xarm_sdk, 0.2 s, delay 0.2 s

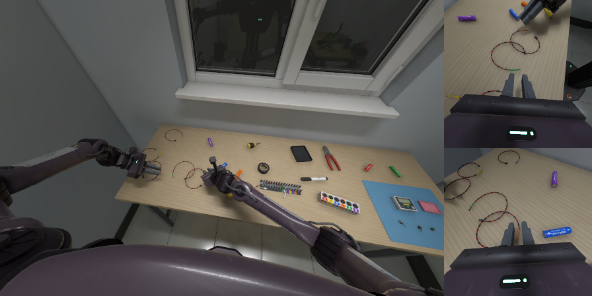R 503 154 49, 55 54 -64, 70 -71 0, 16. L 451 390 73, 19 -71 -68, -97 -26 0, 16. Camera 131 16 711, 63 10 -77, 16 -99 0
right.set_servo_cartesian([503.1, 154.0, 48.6, -179.7, -50.1, 44.3])
right.set_gripper_position(121)
left.set_servo_cartesian([450.8, 390.0, 72.6, -179.7, -47.2, -75.2])
left.set_gripper_position(123)

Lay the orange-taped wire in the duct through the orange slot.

right.set_servo_cartesian([503.7, 151.8, 48.6, -179.6, -50.3, 44.1])
left.set_servo_cartesian([450.8, 387.5, 72.5, -179.7, -47.2, -75.2])
